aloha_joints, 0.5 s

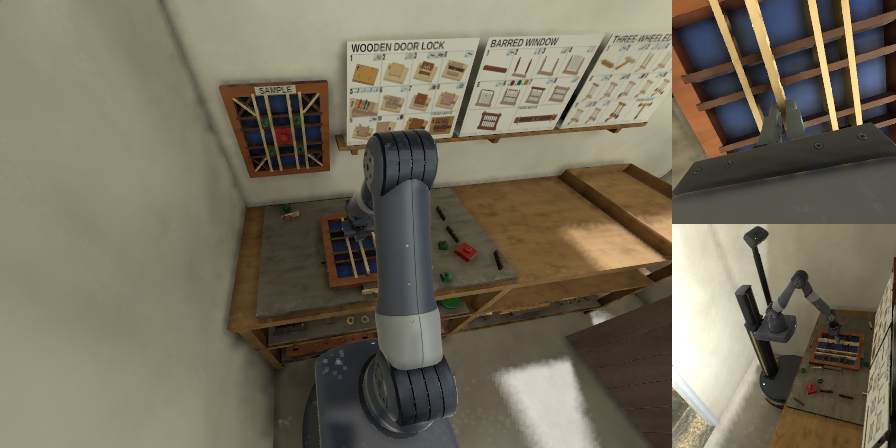R joints 0 47 93 -17 28 13, 550 -28 80, 23 -14 -96, 1 -99 14, 9. Torso joints 545. Base. Head -8 48. Camera 19 142 769, 66 -10 -74, -15 -99 0
[-0.003, 0.814, 1.626, -0.297, 0.486, 0.230, 0.08, 0.545, 0.000, 0.000, 0.000, -0.148, 0.836]

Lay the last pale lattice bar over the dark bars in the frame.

[-0.015, 0.839, 1.629, -0.347, 0.467, 0.284, 0.00, 0.545, 0.000, 0.000, 0.000, -0.148, 0.836]
